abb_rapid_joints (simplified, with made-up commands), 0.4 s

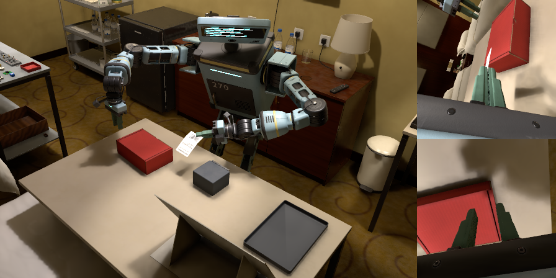R joints 130 38 -106 66 -78 87 44, 628 -322 164, 0 0 -100, -30 -95 0, 30. L joints 114 51 -107 117 113 4 72, 520 50 168, 41 -88 -22, -33 8 -94, 0. Torso joints 399. Base. Camera 1770 750 1109, -74 -38 -56, -48 88 3
T_ROB_R: MoveAbsJ [130.0,37.9,-105.8,66.4,-77.7,86.7,44.2], v10, fine, tool0;
T_ROB_R: g_MoveTo 29.7;
T_ROB_L: MoveAbsJ [113.9,51.3,-107.0,116.9,112.6,4.4,72.2], v10, fine, tool0;
T_ROB_L: g_MoveTo 0.3;
Set_torso [398.7];
Set_base [0.0,0.0,0.0];

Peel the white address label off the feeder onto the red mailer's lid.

T_ROB_R: MoveAbsJ [130.1,38.0,-105.8,66.4,-77.7,86.7,44.2], v10, fine, tool0;
T_ROB_L: MoveAbsJ [124.2,34.1,-119.3,111.2,128.8,16.7,66.4], v200, fine, tool0;
T_ROB_L: g_MoveTo 0.0;
